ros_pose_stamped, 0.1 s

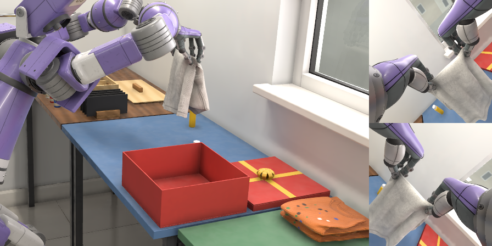R 577 -184 342, 35 -8 -93, 94 7 34, 2, tips 14 34 125, 22 50 126, 3 52 127, -12 47 122. L 603 -63 344, 35 -8 -93, -83 44 -34, 1, tips 15 -36 125, 22 -52 126, 4 -52 127, -13 -48 122. Base. Camera -658 -1645 753, 61 73 -32, 78 -62 6
right_pose: {position: {x: 0.5774, y: -0.1845, z: 0.3416}, orientation: {x: 0.676, y: 0.714, z: 0.093, w: 0.155}}
right_gripper: {position: 0.0022}
right_thumb: {thumb_x: 0.0143, thumb_y: 0.0338, thumb_z: 0.1246}
right_index: {index_x: 0.0217, index_y: 0.0498, index_z: 0.1255}
right_middle: {middle_x: 0.0028, middle_y: 0.0522, middle_z: 0.1268}
right_ring: {ring_x: -0.0124, ring_y: 0.0475, ring_z: 0.1218}
left_pose: {position: {x: 0.6026, y: -0.0634, z: 0.3436}, orientation: {x: -0.512, y: 0.840, z: -0.126, w: 0.131}}
left_gripper: {position: 0.0014}
left_thumb: {thumb_x: 0.0152, thumb_y: -0.0356, thumb_z: 0.1254}
left_index: {index_x: 0.0215, index_y: -0.0520, index_z: 0.1262}
left_middle: {middle_x: 0.0045, middle_y: -0.0519, middle_z: 0.1268}
left_ring: {ring_x: -0.0129, ring_y: -0.0477, ring_z: 0.1223}
base: {forward: 0.0000, left: 0.0000, turn_left: 0.000}

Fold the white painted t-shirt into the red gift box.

right_pose: {position: {x: 0.6006, y: -0.1898, z: 0.3458}, orientation: {x: 0.675, y: 0.712, z: 0.103, w: 0.167}}
right_gripper: {position: 0.0000}
right_thumb: {thumb_x: 0.0215, thumb_y: 0.0802, thumb_z: 0.0982}
right_index: {index_x: 0.0171, index_y: 0.0213, index_z: 0.1093}
right_middle: {middle_x: 0.0054, middle_y: 0.0355, middle_z: 0.1167}
right_ring: {ring_x: -0.0123, ring_y: 0.0476, ring_z: 0.1219}
left_pose: {position: {x: 0.6256, y: -0.0673, z: 0.3478}, orientation: {x: -0.510, y: 0.837, z: -0.135, w: 0.143}}
left_gripper: {position: 0.0000}
left_thumb: {thumb_x: 0.0215, thumb_y: -0.0839, thumb_z: 0.0962}
left_index: {index_x: 0.0177, index_y: -0.0215, index_z: 0.1090}
left_middle: {middle_x: 0.0052, middle_y: -0.0348, middle_z: 0.1170}
left_ring: {ring_x: -0.0127, ring_y: -0.0474, ring_z: 0.1219}
base: {forward: 0.0002, left: 0.0000, turn_left: 0.000}
